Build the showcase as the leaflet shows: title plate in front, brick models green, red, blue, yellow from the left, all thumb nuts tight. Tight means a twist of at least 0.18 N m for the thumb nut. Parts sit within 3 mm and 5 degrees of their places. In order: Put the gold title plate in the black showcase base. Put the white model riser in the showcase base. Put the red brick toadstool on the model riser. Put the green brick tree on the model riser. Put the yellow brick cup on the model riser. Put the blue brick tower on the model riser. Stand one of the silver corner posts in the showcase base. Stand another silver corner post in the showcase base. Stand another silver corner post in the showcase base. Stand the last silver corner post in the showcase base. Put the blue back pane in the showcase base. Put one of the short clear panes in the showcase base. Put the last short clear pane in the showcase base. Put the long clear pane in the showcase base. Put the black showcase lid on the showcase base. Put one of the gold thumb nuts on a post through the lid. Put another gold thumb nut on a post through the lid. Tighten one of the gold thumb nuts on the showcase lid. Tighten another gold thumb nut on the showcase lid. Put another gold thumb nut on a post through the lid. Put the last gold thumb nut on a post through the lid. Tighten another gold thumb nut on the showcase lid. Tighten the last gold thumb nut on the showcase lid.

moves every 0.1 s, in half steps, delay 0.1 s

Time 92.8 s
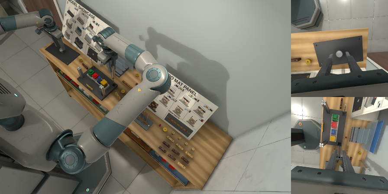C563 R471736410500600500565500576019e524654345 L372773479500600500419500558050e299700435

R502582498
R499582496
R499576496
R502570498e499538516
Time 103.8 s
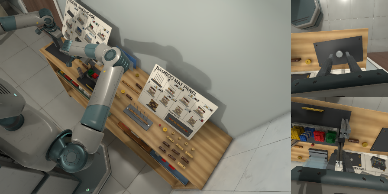C563 R433765443526592531423500564019e482672378 L372773479500600500419500558050e299700435

hold
hold
R499478496e494484499
R500442498
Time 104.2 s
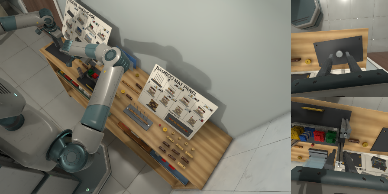C563 R433766443526592531423500564030e482672378 L372773479500600500419500558050e300700435

R500402498
R502374498
R521372503499518506486
R555394511498550514500
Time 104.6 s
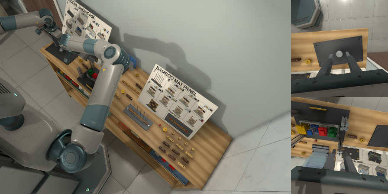C563 R433752443526592531423500564030e483663376 L372773479500600500419500558050e299700435

R591436523498580525500
R617482533501596530500
R628514537505600532500
R634532538509600531500
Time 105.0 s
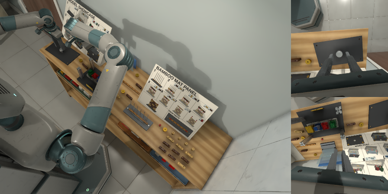C563 R446739447524595520454493588016e488659373 L372773479500600500419500558050e300700435

R635534542515600528500
R633534545520600525500
R627534544524594520500
R618534541525588516500
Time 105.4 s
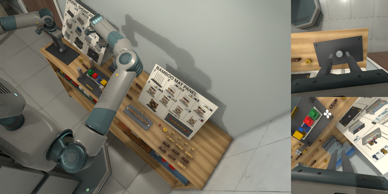C563 R469745455517598514515484597016e498668371 L372773479500600500419500558050e299700435

R597534532522572511500e523532494
R569532523517550507500e514526498
R538526512511528502500
R519514503506514501500
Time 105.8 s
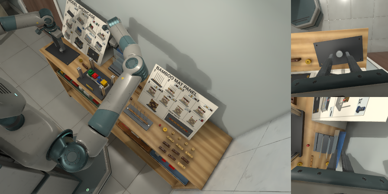C563 R487751461516597518558476578016e504673369 L372773479500600500419500558050e299700435

hold
hold
hold
R504518501498498500500
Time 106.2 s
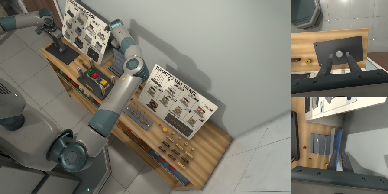C563 R489753462517597520563474573016e505674368 L372773479500600500419500558050e299700435

R505538503496498503500
R505546503
R504538501
R502520498
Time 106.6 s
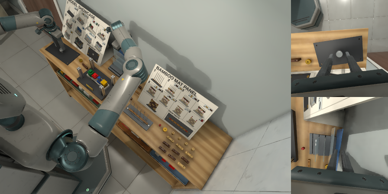C563 R489758463516597518563476574016e504678370 L372773479500600500419500558050e299700435

hold
hold
hold
R502498498500500500483
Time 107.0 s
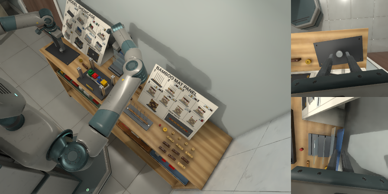C563 R490761463516597518563476574016e504680370 L372773479500600500419500558050e299700435

hold
hold
hold
hold
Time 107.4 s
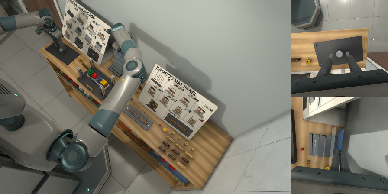C563 R489761463515597517563477574004e504680370 L372773479500600500419500558050e299700435

R502488500
R502478500
R504462501
R504448501
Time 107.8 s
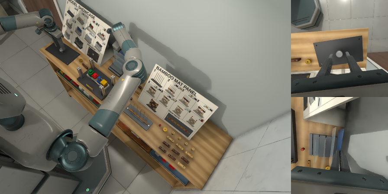C563 R489761463514598516563478575004e504680370 L372773479500600500419500558050e299700435

R504442499
R504444501
R504458501
R500478498
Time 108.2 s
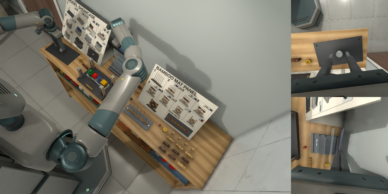C563 R490752463515597518563476574002e504675369 L372773479500600500419500558050e299700435

hold
hold
hold
R501460496
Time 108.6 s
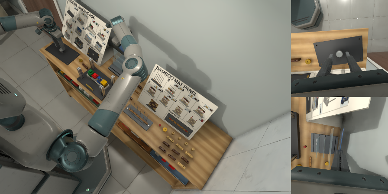C563 R490750463516597518563476574002e504674369 L372773479500600500419500558050e299700435

R501422496
R501380496
R499362496
R497350496
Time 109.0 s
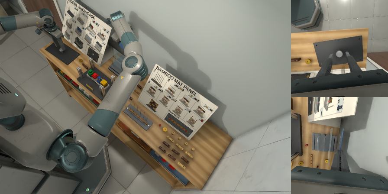C563 R490739463516597518563476574002e503668368 L372773479500600500419500558050e299700435

R497346496
R499346496
R497348494
R487356482498500500500
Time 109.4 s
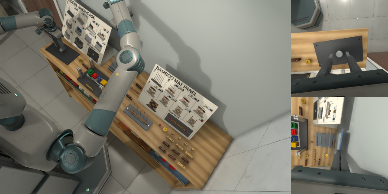C563 R489713463515597518563476574002e497656367 L372773479500600500419500558050e299700435

R468374465496500503500
R441422439493500505500
R419474416489500510500e521462470
R406516400488500510500
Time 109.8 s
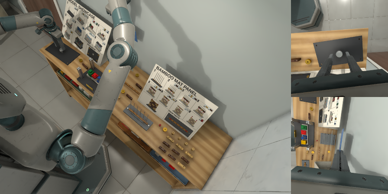C563 R484692459514598516563479575002e491646365 L372773479500600500419500558050e299700435

R399538393486500513500
R395548392484500513500
R393554394484500515500
R405572402484502515500
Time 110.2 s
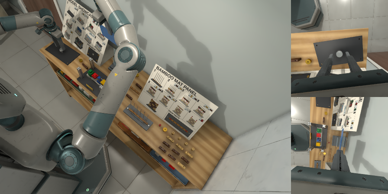C563 R468696442508599510564487576002e499642359 L372773479500600500419500558050e299700435

R419594416486502513500
R448610442488500510500e522548512
R472614468
R489598486
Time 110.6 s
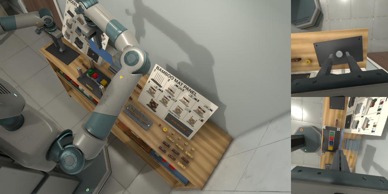C563 R453710427502600502565497576002e504646358 L372773479500600500419500558050e299700435

R497574492
R499542496
hold
hold
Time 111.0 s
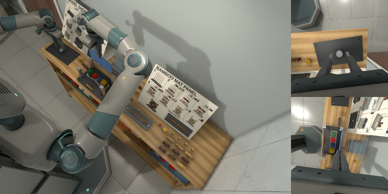C563 R452725426500600500564500577002e506653360 L372773479500600500419500558050e299700435

hold
R499510496
R499522496
R499524496
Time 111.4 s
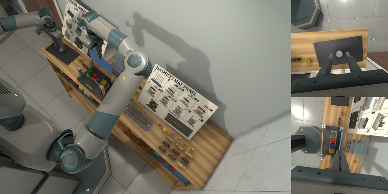C563 R452727426500600500564500577002e506653361 L372773479500600500419500558050e299700435

R499518496
R501514496
R501512496
R501508496
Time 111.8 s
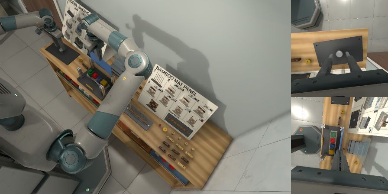C563 R452730426500600500564500576002e507655361 L372773479500600500419500558050e299700435

hold
hold
hold
R500528498
R500560498
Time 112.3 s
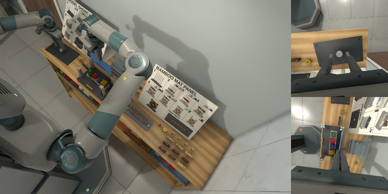C563 R452731426500600500564500577002e507656361 L372773479500600500419500558050e299700435

R502584498
R502588498
R502582498
R501574496e502542512
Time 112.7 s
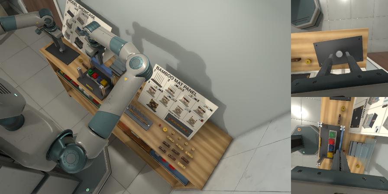C563 R452744426500600500564500577002e508663363 L372773479500600500419500558050e299700435

R501558496e500532510
R499542496e497524509
R499522496e501516504
R500510498e497510505
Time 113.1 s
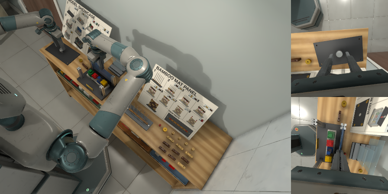C563 R452755426500600500564500577002e508669365 L372773479500600500419500558050e299700435

hold
R502502498
hold
R502502498500500500514
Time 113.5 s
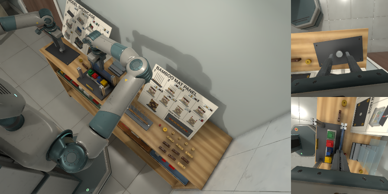C563 R452756426500600500564500577002e508669365 L372773479500600500419500558050e299700435

R502502498500500500512
hold
hold
R499492496
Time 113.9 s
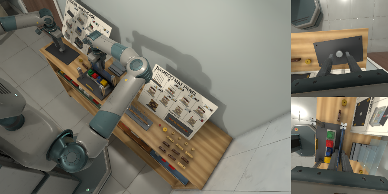C563 R452757426500600500564500577014e508670365 L372773479500600500419500558050e299700435

R502468498
R509442505500500500503
R533432525
R561444547
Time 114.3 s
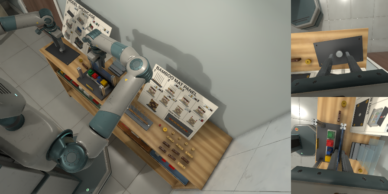C563 R452752426500600500564500577017e508667365 L372773479500600500419500558050e299700435

R584476565
R591506572
R586526567
R572532557
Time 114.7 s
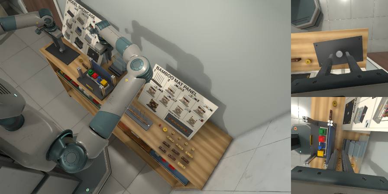C563 R464747436500600499564501577017e509668365 L372773479500600500419500558050e299700435

R553532540
R532530523
R516520510
hold
